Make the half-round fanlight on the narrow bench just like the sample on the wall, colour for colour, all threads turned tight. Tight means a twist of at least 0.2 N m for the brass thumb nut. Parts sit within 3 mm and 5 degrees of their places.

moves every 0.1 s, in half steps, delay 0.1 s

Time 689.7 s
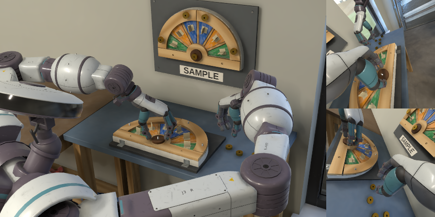C529 R549712582500600501453499588032t522532654i533584655m509584654e549668449 L484715584504600499400504503044t522475653i534410655m509410654e347660624

R498506500500540500500 L463476537t500495500i500505500
R496516500500558500500e505466460 L442476558500502502500t500498500i500501500m500501500
R496528500500568498500e503456462 L424482577500504502500t500494499i500503499m500502499
R496532502502570498500e500456472 L414484586500504502500t500499500i500501500m500501500
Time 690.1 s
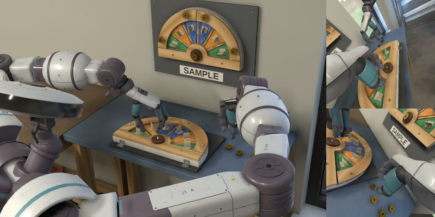C529 R549714582500600500483500599032t522532654i533584655m509584654e550665444 L475711593503600499400503504034t522469653i534415655m509415654e338662623

R496532502502562500500e497460484 L409488592500504502500t500497500i500503500m500502500
R498530500502552500500e496468498 L409486592502504504500t500502501i500500501m500500501
R500528500500536498500e498488502 L409486592i500499500
R500530500500518498500e500502504 L411486592500502504500
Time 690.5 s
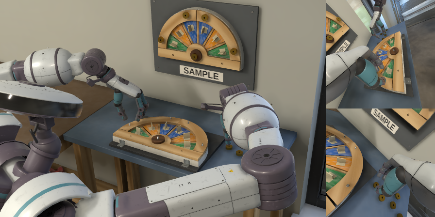C529 R548720582501600501524499597032t522532654i533584655m509584654e550656441 L456708611502600500400502507030t522467653i534417655m509416655e319668616

R502518500 L411486592500504504500
R502510500 L411486590
L416488586502504504500
L424490579
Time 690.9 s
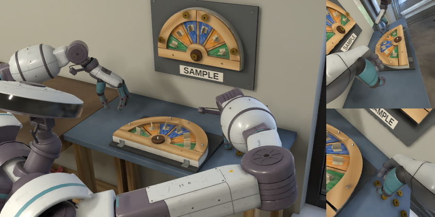C529 R549724582502600501528498596032t522532654i533584655m509584654e550657441 L440705628502600500400502509032t522468654i534416655m509416655e306673609

L435494567
L448498554500502502500
L465506538
L483514517
